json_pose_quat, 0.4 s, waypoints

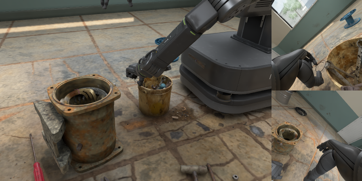R 567 -34 460, 0 0 -100, 100 0 0, 81, tips 13 -10 103, 18 89 104, 3 90 105, -11 90 102, -24 88 86. L 516 17 162, 4 -32 -95, -19 93 -32, 11, tips 14 -22 91, 15 -54 91, 5 -37 56, -8 -35 50, -18 -34 45. Camera 784 814 613, -27 -82 -51, -95 32 -1
{"right": {"position": [0.567, -0.034, 0.460], "rotation": [0.000, -0.707, -0.707, 0.001], "gripper": 0.081, "thumb": [0.013, -0.010, 0.103], "index": [0.018, 0.089, 0.104], "middle": [0.003, 0.090, 0.105], "ring": [-0.011, 0.090, 0.102], "little": [-0.024, 0.088, 0.086]}, "left": {"position": [0.516, 0.017, 0.162], "rotation": [0.004, -0.099, 0.982, -0.162], "gripper": 0.011, "thumb": [0.014, -0.022, 0.091], "index": [0.015, -0.054, 0.091], "middle": [0.005, -0.037, 0.056], "ring": [-0.008, -0.035, 0.050], "little": [-0.018, -0.034, 0.045]}}

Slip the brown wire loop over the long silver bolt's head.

{"right": {"rotation": [0.000, -0.708, -0.707, 0.001]}, "left": {"position": [0.502, 0.010, 0.157], "rotation": [0.001, -0.080, 0.984, -0.162], "gripper": 0.000, "thumb": [0.013, -0.024, 0.090], "index": [0.016, -0.050, 0.090]}}
